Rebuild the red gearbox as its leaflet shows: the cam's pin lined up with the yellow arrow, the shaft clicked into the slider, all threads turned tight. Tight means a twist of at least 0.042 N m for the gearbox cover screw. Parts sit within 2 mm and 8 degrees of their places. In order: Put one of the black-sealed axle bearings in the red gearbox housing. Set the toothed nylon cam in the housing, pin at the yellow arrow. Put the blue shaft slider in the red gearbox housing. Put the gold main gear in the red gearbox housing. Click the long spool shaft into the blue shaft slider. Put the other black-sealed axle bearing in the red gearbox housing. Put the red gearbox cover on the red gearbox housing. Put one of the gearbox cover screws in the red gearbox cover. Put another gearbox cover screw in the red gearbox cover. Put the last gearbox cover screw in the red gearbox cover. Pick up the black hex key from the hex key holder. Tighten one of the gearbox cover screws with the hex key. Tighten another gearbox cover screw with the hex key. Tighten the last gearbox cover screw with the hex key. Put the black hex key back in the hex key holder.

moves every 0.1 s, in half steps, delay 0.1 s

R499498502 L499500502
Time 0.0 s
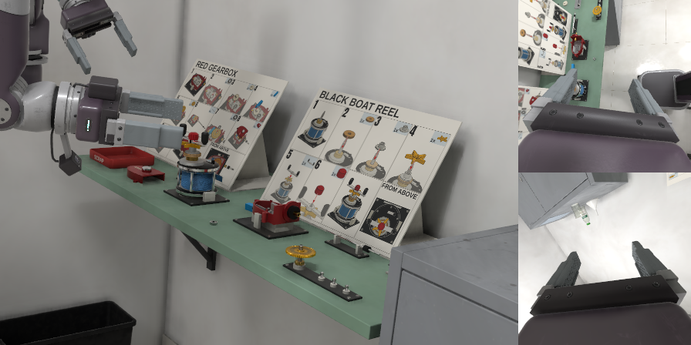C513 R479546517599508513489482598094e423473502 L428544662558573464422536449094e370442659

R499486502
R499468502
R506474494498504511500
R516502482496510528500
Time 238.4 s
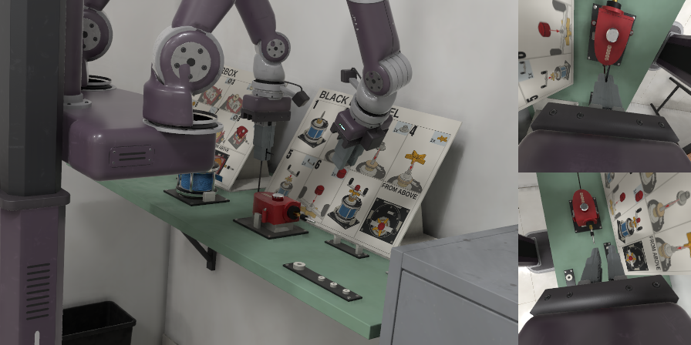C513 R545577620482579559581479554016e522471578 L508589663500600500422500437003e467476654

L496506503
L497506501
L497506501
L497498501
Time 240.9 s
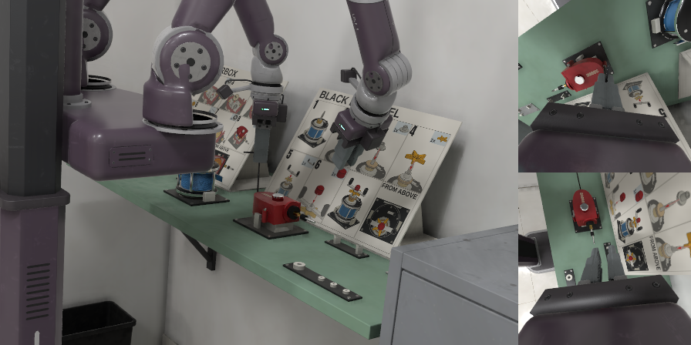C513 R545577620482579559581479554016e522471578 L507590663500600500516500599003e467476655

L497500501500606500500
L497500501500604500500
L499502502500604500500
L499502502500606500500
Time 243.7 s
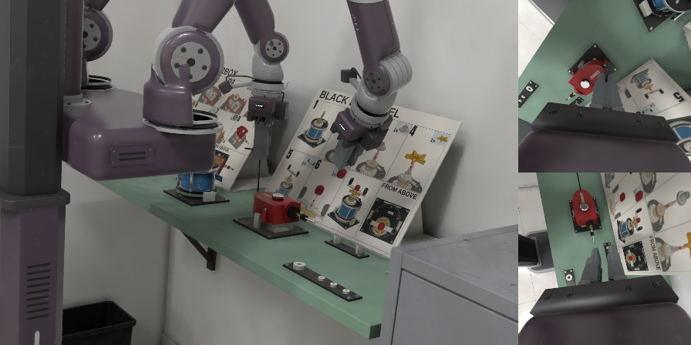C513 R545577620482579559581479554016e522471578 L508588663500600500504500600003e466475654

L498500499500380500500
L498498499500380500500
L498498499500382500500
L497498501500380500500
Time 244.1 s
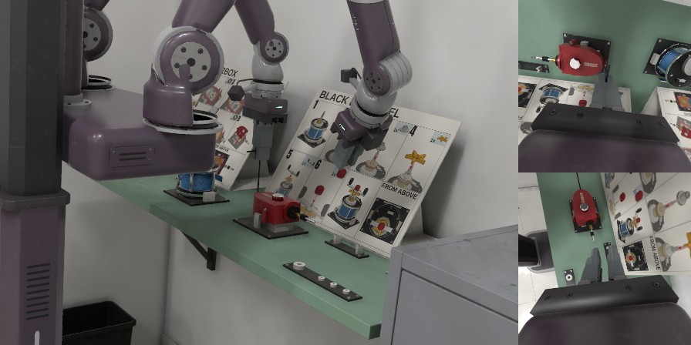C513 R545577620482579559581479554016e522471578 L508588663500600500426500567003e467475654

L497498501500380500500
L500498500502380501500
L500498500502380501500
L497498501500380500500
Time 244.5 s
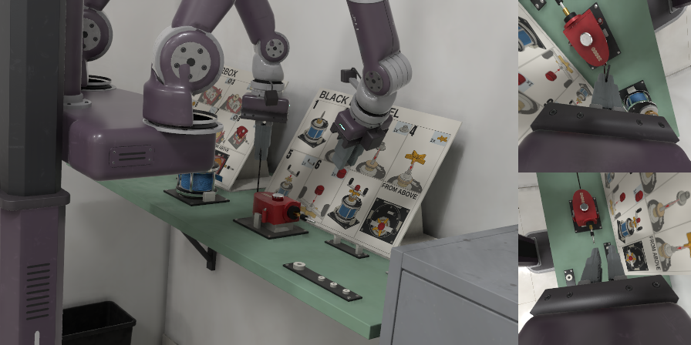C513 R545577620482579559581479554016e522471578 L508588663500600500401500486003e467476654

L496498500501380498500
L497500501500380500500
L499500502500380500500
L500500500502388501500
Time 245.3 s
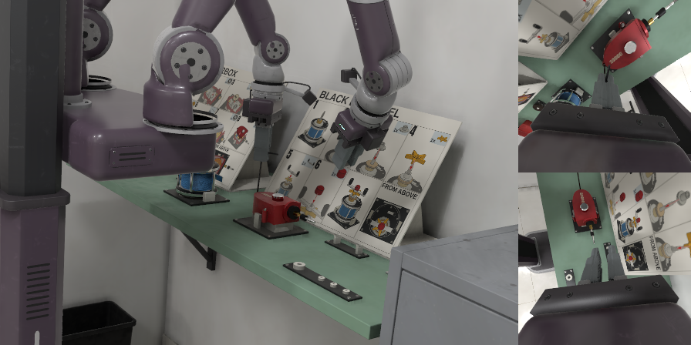C513 R545577620482579559581479554016e522471578 L508589663500600500477500403003e467476655

hold
L497502501
hold
hold
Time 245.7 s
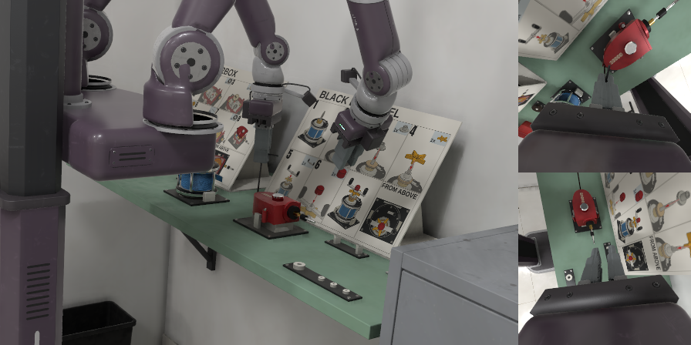C513 R545577620482579559581479554016e522471578 L508590663500600499476499403003e468476655

L497500501500508500500
L496500500500546500500
L496500500500588500500
L496500500500610500500
L496500500500612500500
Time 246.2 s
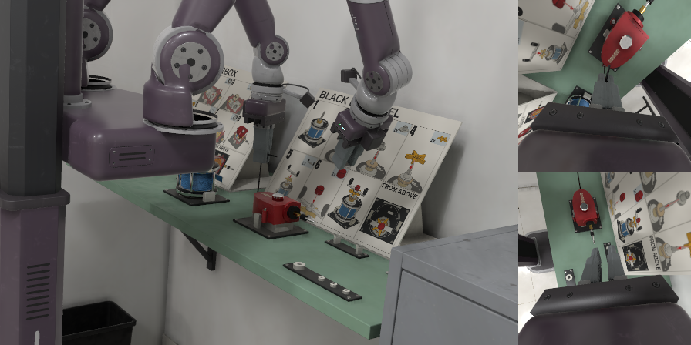C513 R545577620482579559581479554016e522471578 L508590663500600500438500421003e467476655

L497502501500612500500
L497502501500614500500
L497500501500614500500
L497500501500614500500
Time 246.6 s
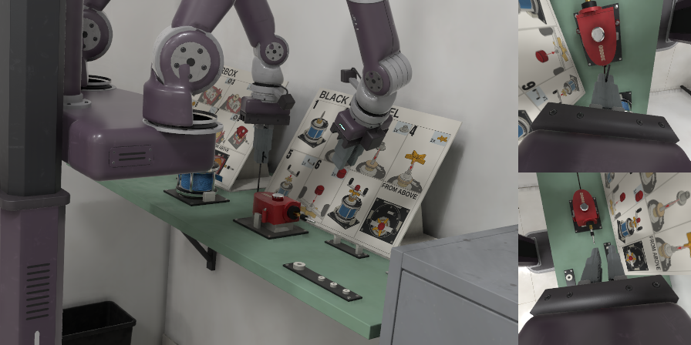C513 R545577620482579559581479554016e522471578 L508590663500600500400500492003e467476655

L497500501500614500500
L497500501500614500500
L497502501500614500500
L497502501500614500500
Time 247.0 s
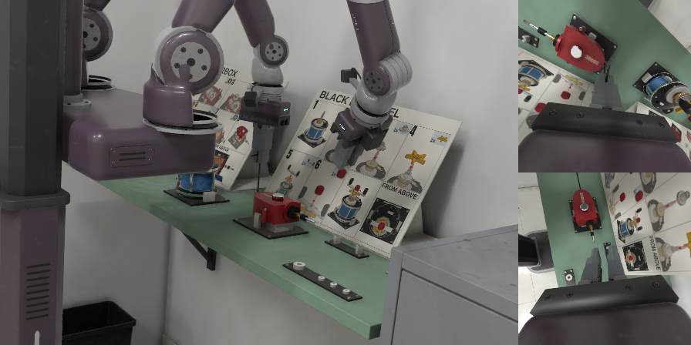C513 R545577620482579559581479554016e522471578 L508590663500600500427500568003e468476655

L497500501500614500500
L497500501500614500500
L498500499500614500500
L497500501498614499500
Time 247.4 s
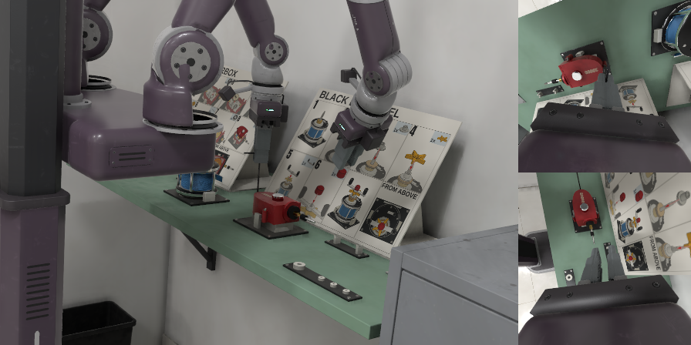C513 R545577620482579559581479554016e522471578 L508590663500600500501500600003e468476655

L497500501498614499500
L500500500500614500500
L500502500500614500500
L499502502498614499500
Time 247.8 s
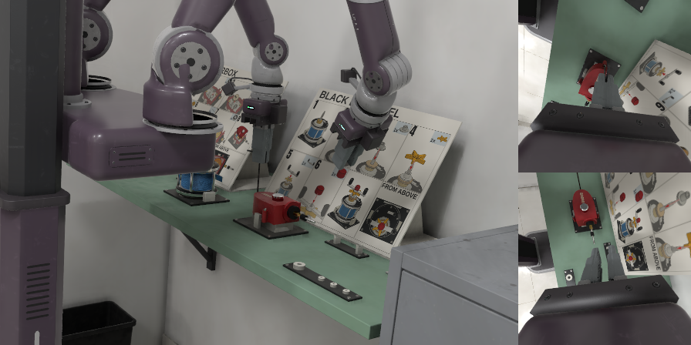C513 R545577620482579559581479554016e522471578 L508590663499600500574500567003e468477655

L497500501498614499500
L497500501499614497500
L498500499500614500500
L498500499500614500500
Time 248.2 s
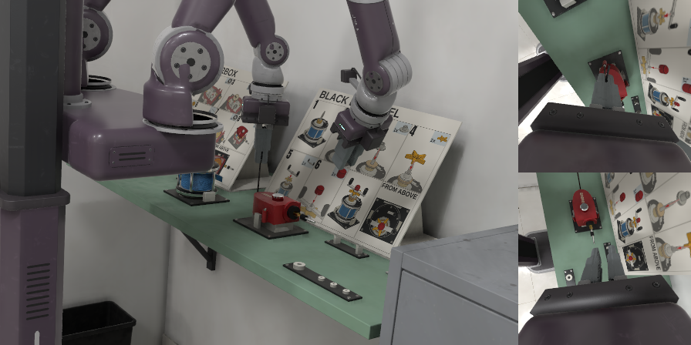C513 R545577620482579559581479554016e522471578 L508590663500600500600500490003e468477655

L497500501498614499500
L497500501498606499500
L498500499500566500500
L498500499500526500500
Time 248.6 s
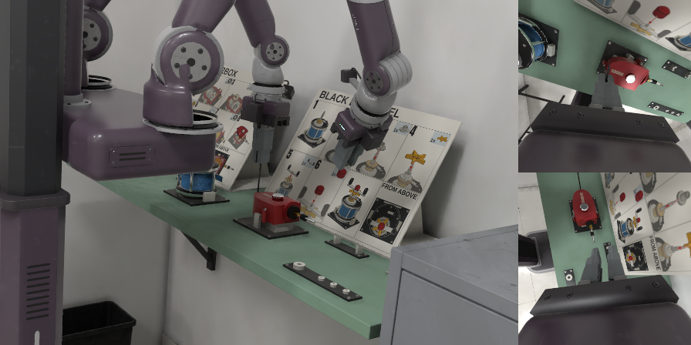C513 R545577620482579559581479554016e522471578 L508590663500600500564500424003e468477655

hold
hold
L497494501500482500500
L497490501500460500500
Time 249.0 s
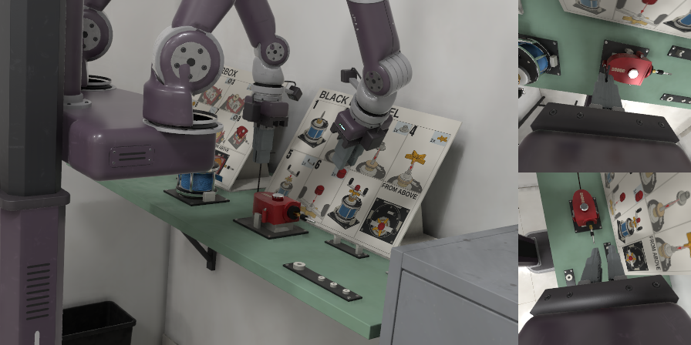C513 R545577620482579559581479554016e522471578 L508590663500600500561500421003e468476655

L497490501500426500500
L497494501502396501500
L497496501502382501500
L498498499502382501500
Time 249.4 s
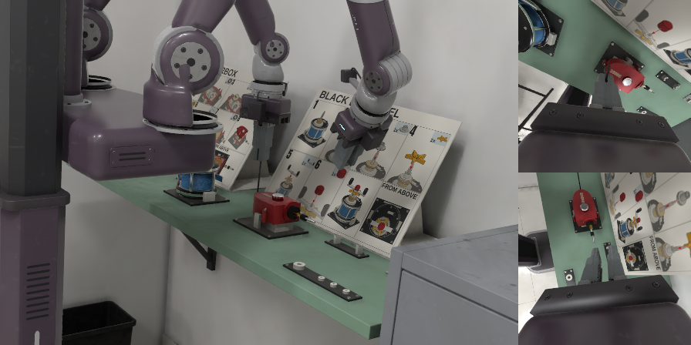C513 R545577620482579559581479554016e522471578 L508588663500600500595500469003e467476655

L497498501500382500500
L497498501500380500500
L496498500500380500500
L496498498502380501500
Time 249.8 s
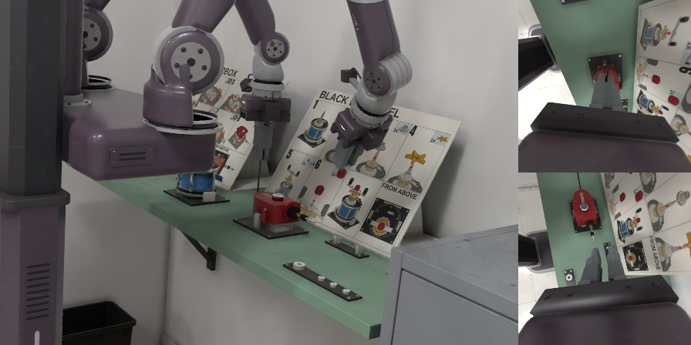C513 R545577620482579559581479554016e522471578 L508588664500600500585500553003e467475655

L498498499502380501500
L497500501500380500500
L497500501500380500500
L497498501500380500500
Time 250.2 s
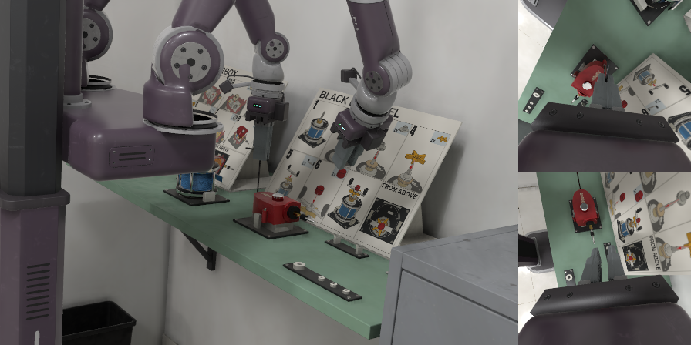C513 R545577620482579559581479554016e522471578 L508588663500600500514500599003e467476655

L498498499500380500500
L498498499500380500500
L498498499502380501500
L498498499502380501500
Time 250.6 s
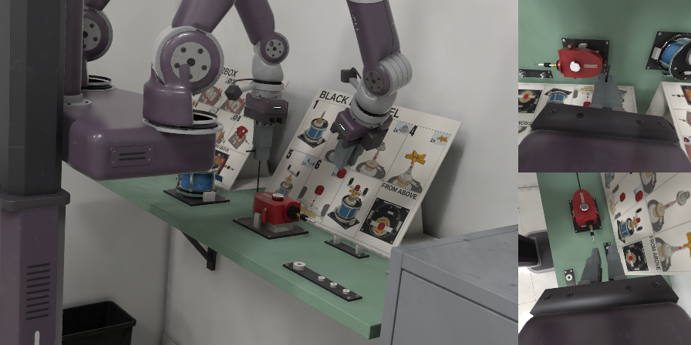C513 R545577620482579559581479554016e522471578 L508588663500600500434500575003e467475655

L498500499500380500500
L498500499500380500500
L497498501500380500500
L497498501501380498500
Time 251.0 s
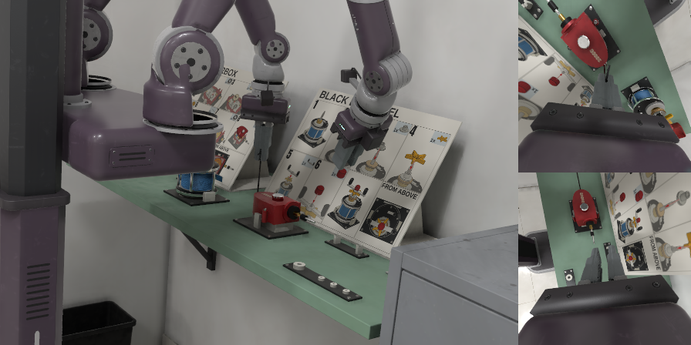C513 R545577620482579559581479554016e522471578 L508588663500600500400500497003e467476655

L498498499503382499500
L498498499502380501500
L497498501500380500500
L496500503500388500500
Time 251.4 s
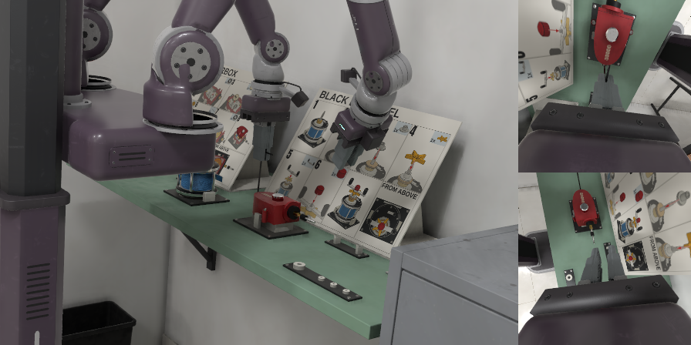C513 R545577620482579559581479554016e522471578 L508588663500600500438500422003e467475654

L497502501500428500500
L499504502
L497506501
L497506501500500500500
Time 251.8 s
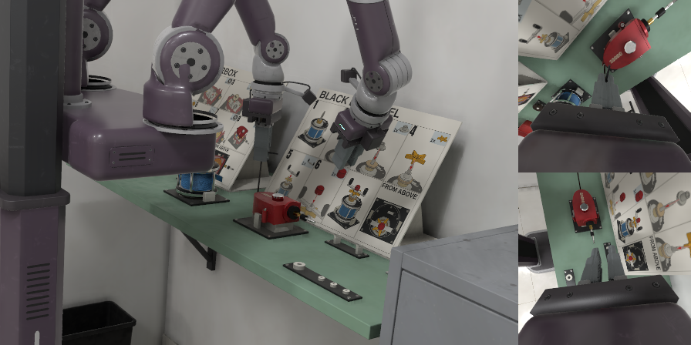C513 R545577620482579559581479554016e522471578 L508589663500600500476500403003e468476655

hold
hold
L498500499501508498500
L496500498501546498500
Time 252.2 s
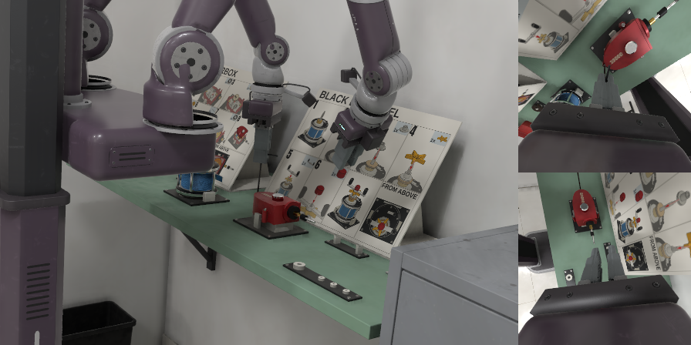C513 R545577620482579559581479554016e522471578 L508590663500600500476500403003e468476655

L498500499500586500500
L500500500499608502500
L497500501498614499500
L497500501498614499500
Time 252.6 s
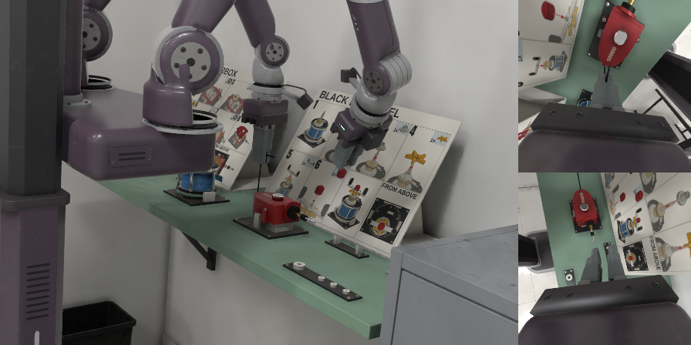C513 R545577620482579559581479554016e522471578 L508590663499600500424500435003e468476655

L497500501498614499500
L496500500500614500500
L498500499500614500500
L497502501500614500500
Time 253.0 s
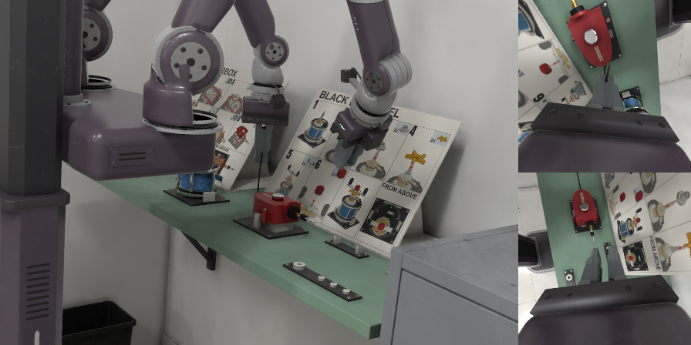C513 R545577620482579559581479554016e522471578 L508590663500600500401500512003e468476655

L497502501500614500500
L496500503498614499500
L497500501500614500500
L497500501500614500500
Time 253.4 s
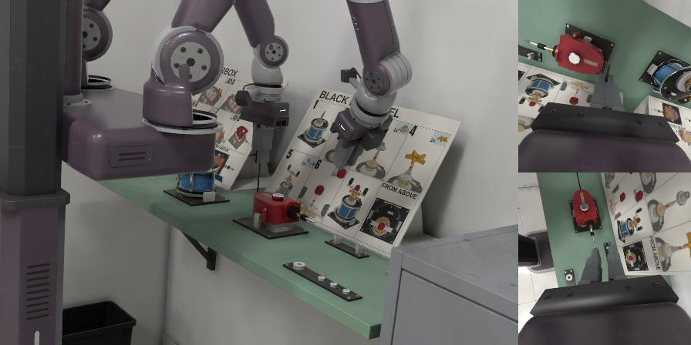C513 R545577620482579559581479554016e522471578 L508590663500600499442501582003e468476655

L497500501500614500500
L498500499500614500500
L498500499500614500500
L497502501498614499500
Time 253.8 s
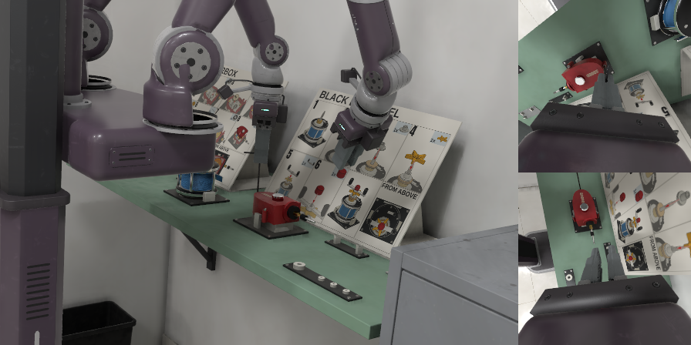C513 R545577620482579559581479554016e522471578 L508590663500600500521500598003e468476655

L497502501498614499500
L500500500500614500500
L500500500500614500500
L499500502498614499500
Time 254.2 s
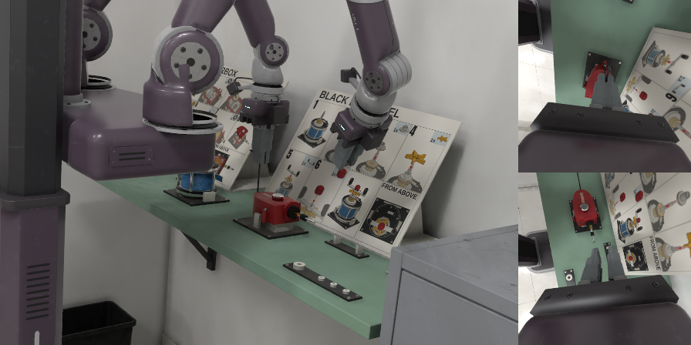C513 R545577620482579559581479554016e522471578 L508590663499600500586501550003e468477655

L496502500499614497500
L497500501499614497500
L498500499500614500500
L498500499500614500500
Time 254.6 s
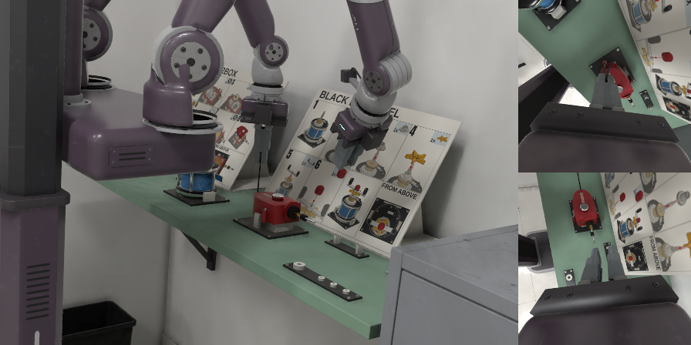C513 R545577620482579559581479554016e522471578 L508590663500600500595500470003e468477655

L499502502498606499500
L497502501498568499500
L497502501501526498500
hold
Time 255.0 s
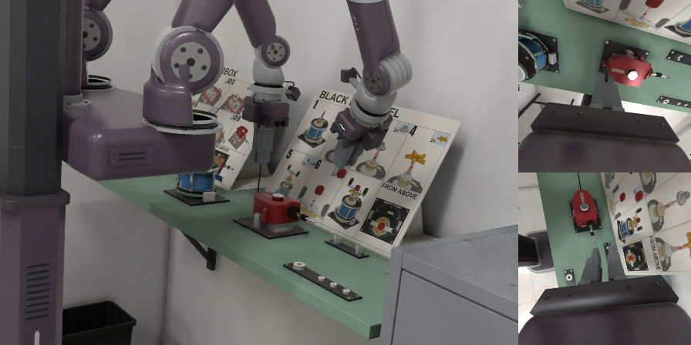C513 R545577620482579559581479554016e522471578 L508590663500600500561500421003e468477655

L497502501500500500500
hold
hold
L497496501500482500500
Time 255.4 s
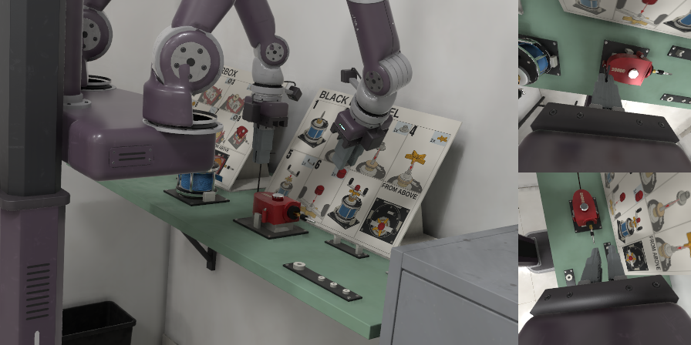C513 R545577620482579559581479554016e522471578 L508590663500600500560500420003e468477655

L497490501500458500500
L497488501500424500500
L498492499502398501500
L498496499502384501500
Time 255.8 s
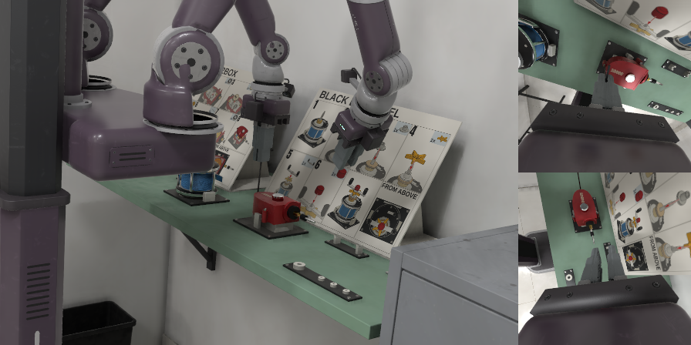C513 R545577620482579559581479554016e522471578 L508589663500600500581500441003e467476655

L498498499502380501500
L497500501500380500500
L496500500500382500500
L496498500500380500500
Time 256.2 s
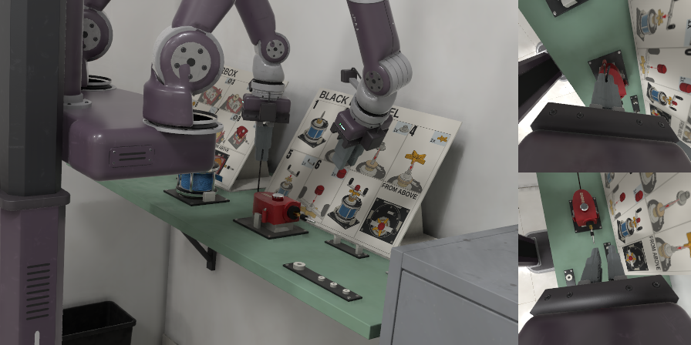C513 R545577620482579559581479554016e522471578 L508589663500600500594500533003e467476655

L498498499502380501500
L498498499502380501500
L497500501500380500500
L497498501500380500500
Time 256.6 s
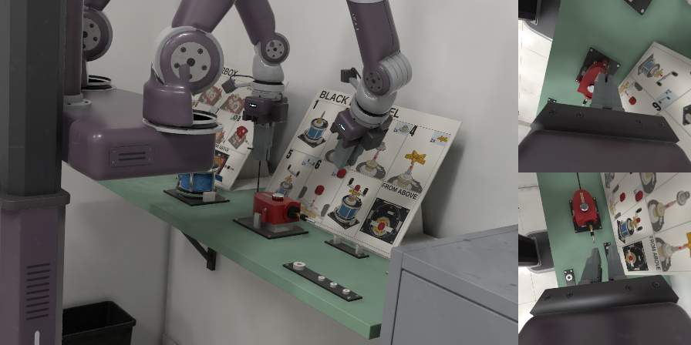C513 R545577620482579559581479554016e522471578 L508588663500600500535500594003e467476655

L497498501500380500500
L498498499500382500500
L496500498500380500500
L497498501500380500500
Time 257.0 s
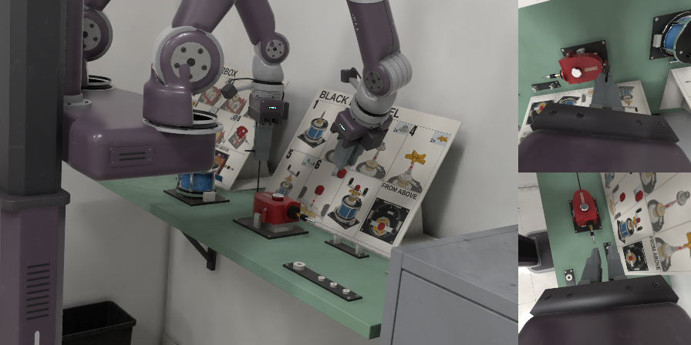C513 R545577620482579559581479554016e522471578 L508588663500600500452500588003e467476655

L498498499502380501500
L500498500502380501500
L497500501500380500500
L497498501501380498500
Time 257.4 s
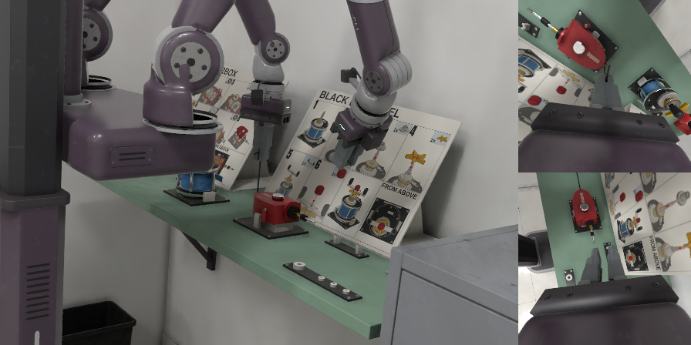C513 R545577620482579559581479554016e522471578 L508589663499600500402499519003e467476655

L496498500501382498500
L497498501500380500500
L499498502500380500500
L500500500502380501500
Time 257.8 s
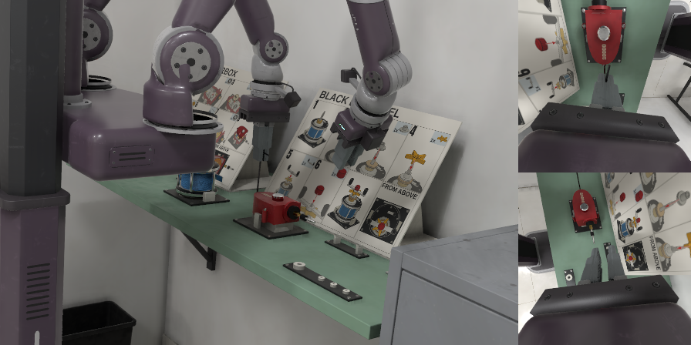C513 R545577620482579559581479554016e522471578 L508588663500600499423500437003e467475655

L498500499502388501500
L497502501500428500500
L497504501500472500500
L498506499
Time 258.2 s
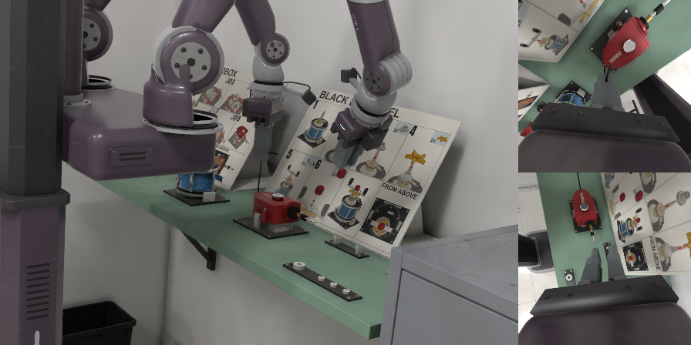C513 R545577620482579559581479554016e522471578 L508589663500600500476499403003e468476655

L498504499
hold
hold
L496500498501508498500
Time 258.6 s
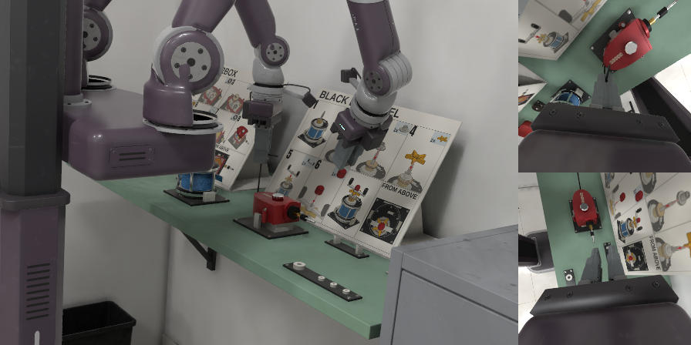C513 R545577620482579559581479554016e522471578 L508590663500600500476500403003e468476655

L498500499500546500500
L497502501498588499500
L497502501498610499500
L497502501498614499500
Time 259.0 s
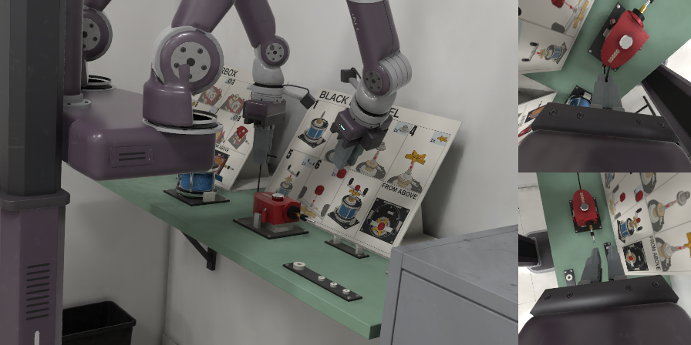C513 R545577620482579559581479554016e522471578 L508590663500600500439500421003e468476655

L498500499500614500500
L498500499500614500500
L497500501498614499500
L496500500498614499500
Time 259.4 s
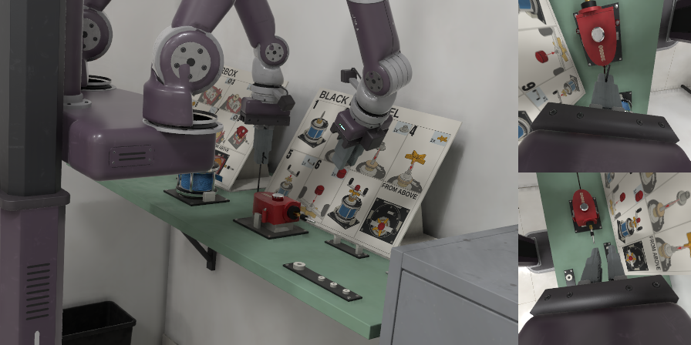C513 R545577620482579559581479554016e522471578 L508590663500600500400500492003e468476655

L497502501500614500500
L497500501500614500500
L497500501500612500500
L497502501500614500500
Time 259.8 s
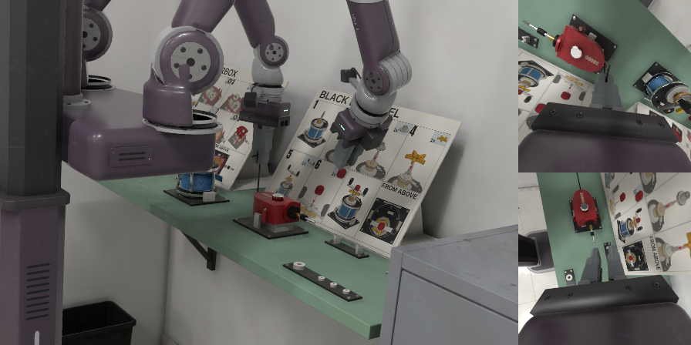C513 R545577620482579559581479554016e522471578 L508590663500600500427500568003e468476655

L497502501500614500500
L499500502498614499500
L499500502498614499500
L500500500500614500500
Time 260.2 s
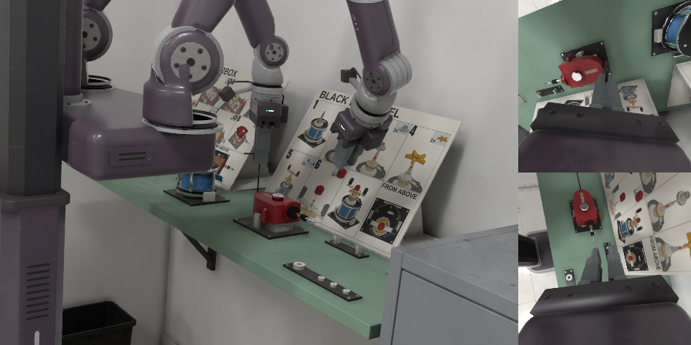C513 R545577620482579559581479554016e522471578 L508590663500600500490500600003e468476655

L498500499501614498500
L497500501499614497500
L497502501498614499500
L497500501498614499500
